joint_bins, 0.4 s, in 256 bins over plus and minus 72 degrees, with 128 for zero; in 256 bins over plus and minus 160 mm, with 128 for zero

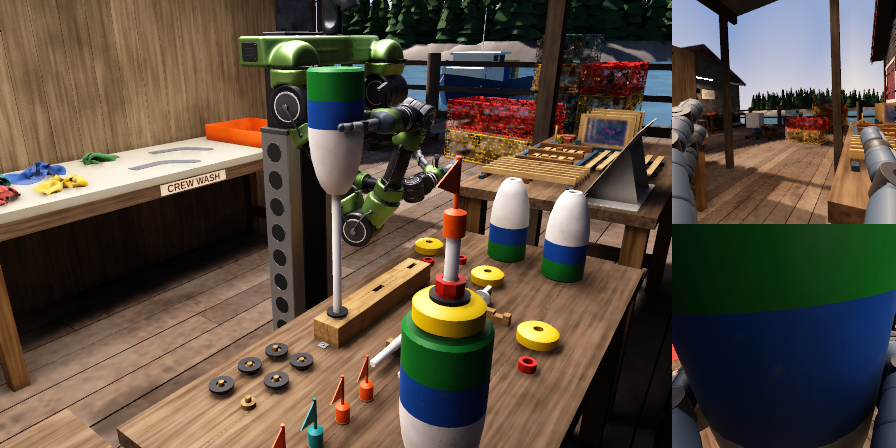R joints -11 25 136 82 92 -72, 335 -378 551, -61 -79 2, -79 61 0, 125, tips 0 -72 146, 12 70 147, -12 70 147. L joints 0 -42 135 -102 -74 160, 178 441 311, -39 84 38, 88 46 -12, 126, tips 0 75 145, 12 -74 147, -12 -74 147. Torso joints 518. Base. Camera 1047 -1289 726, -58 74 -34, 79 61 -1

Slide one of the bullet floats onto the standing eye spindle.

128 106 122 130 132 156 223 128 128 128 128 128 128 128 128 128 128 128 128 128 128 128 255 128 128 128 128 128 128 128 128 128 128 128 128 128
